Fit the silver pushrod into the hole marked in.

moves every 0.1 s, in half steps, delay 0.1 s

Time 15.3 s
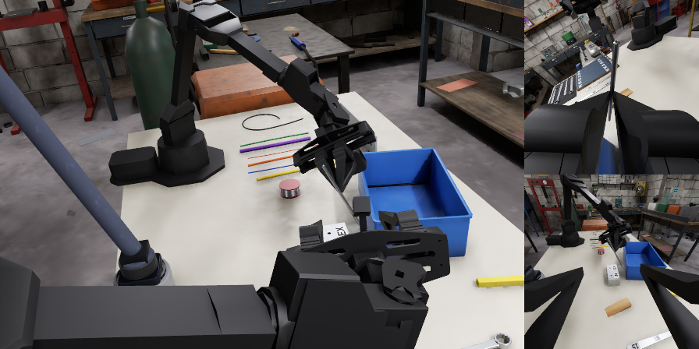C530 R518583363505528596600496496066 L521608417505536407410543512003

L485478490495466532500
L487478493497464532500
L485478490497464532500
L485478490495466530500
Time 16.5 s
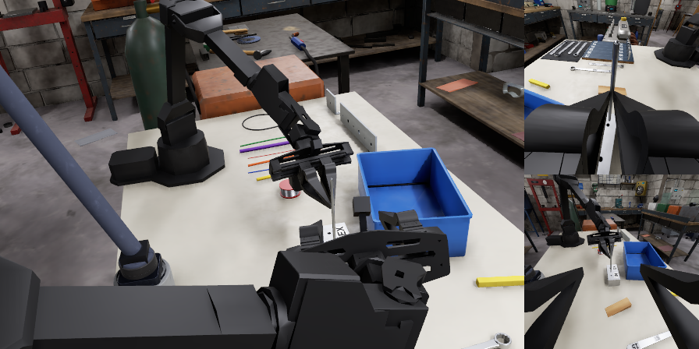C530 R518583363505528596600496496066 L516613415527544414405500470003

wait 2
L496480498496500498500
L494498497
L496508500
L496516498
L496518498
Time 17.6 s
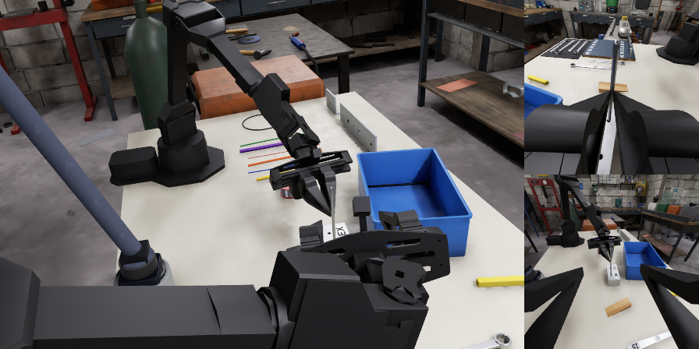C530 R518583363505528596600496496066 L516618415528543414405501469003

L498506496
L498502496
hold
hold
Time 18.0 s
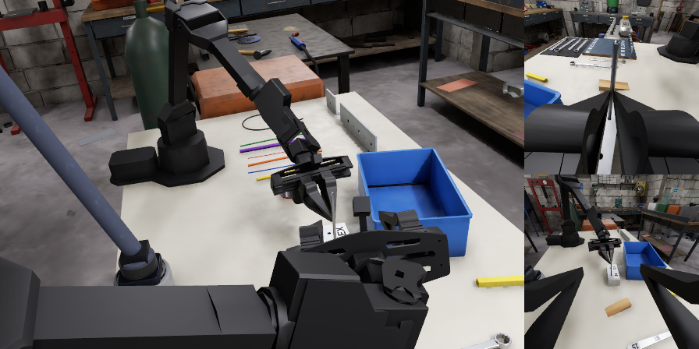C530 R518583363505528596600496496066 L516621415528543414405500469003

hold
L498496498
L498502500
L498508500
L500512502
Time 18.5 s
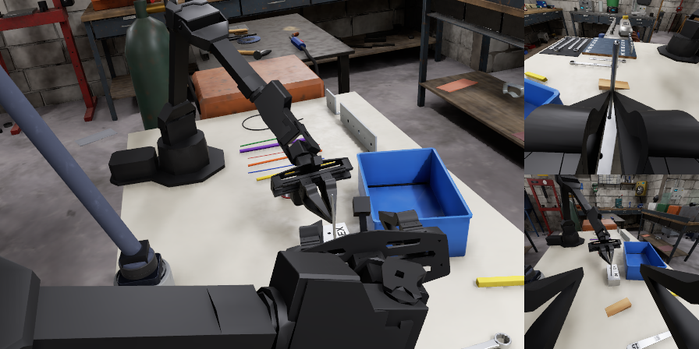C530 R518583363505528596600496496066 L516622415528543414405501469003

L502514500
L502516500
L502512500
L502508500
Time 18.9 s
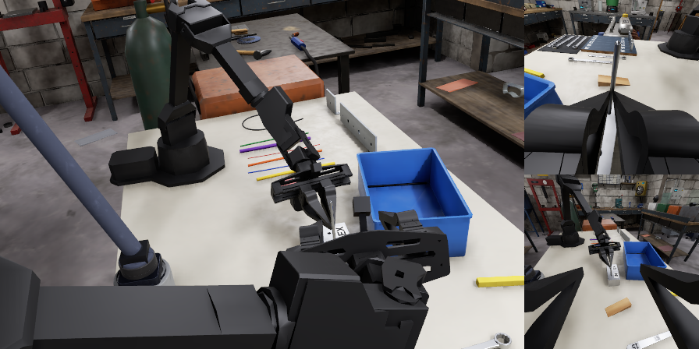C530 R518584363505528596600496496066 L516626415528543414405501470003

L502506500
L500504500
hold
hold
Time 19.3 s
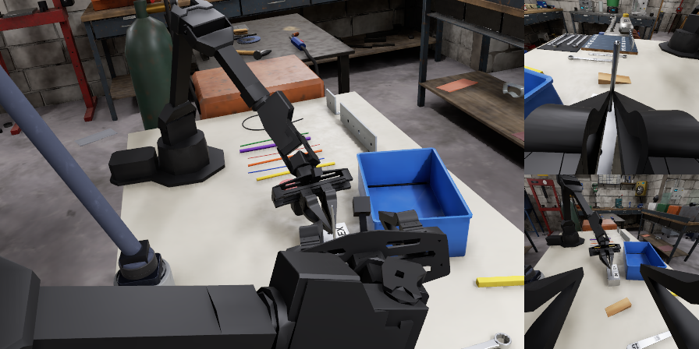C530 R518584363505528596600496496066 L516628415528542414405500469003

L500490500498500498530
L500484500
L499472510496500498500
L496454522494500495500
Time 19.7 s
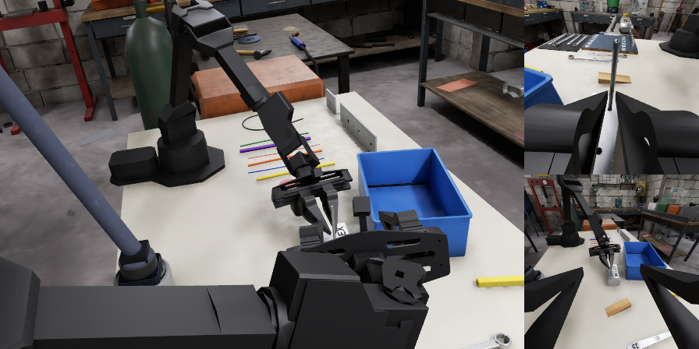C530 R518584363505528596600496496066 L516628415528542414405500469013

L489434545492500495500
L485412565
L484402575
L486400573
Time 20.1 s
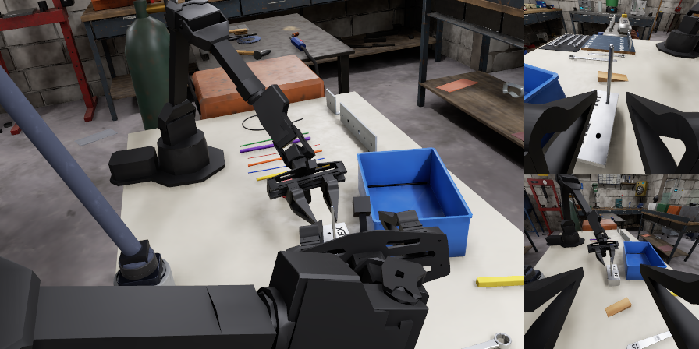C530 R518584363505528596600496496066 L513624421527542414405500470033

L488410559
L489426543
L491446525
L495462512
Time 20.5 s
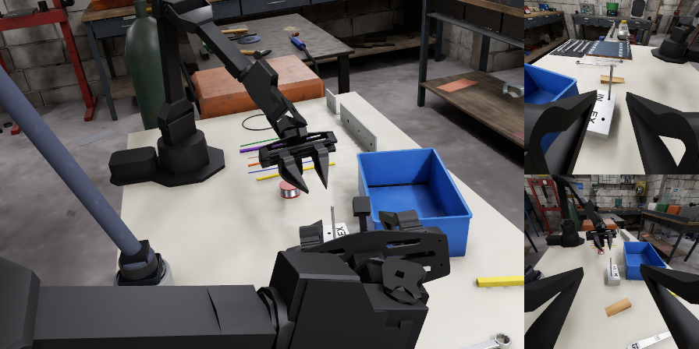C530 R518584363505528596600496496066 L511613431528541413405500469033

hold
hold
hold
hold
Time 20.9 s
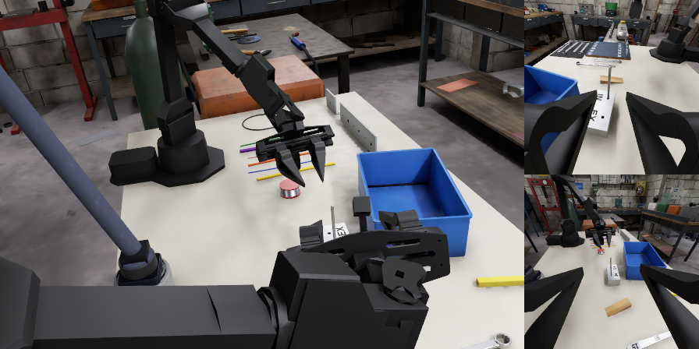C530 R518584363505528596600496496066 L510612432528542413405501470033

hold
hold
hold
hold
